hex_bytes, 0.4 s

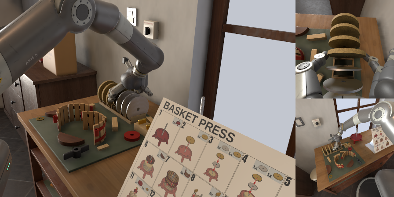R -93 429 1084, -39 77 51, 79 0 61, 105, tips 0 -61 176, 30 126 155, 0 68 178, -30 126 156. Base. Camera 1316, 1 38 93, 100 -3 0

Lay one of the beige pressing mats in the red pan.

A947FE4A88077E57EF671800800800800800800800800800800800800800800800
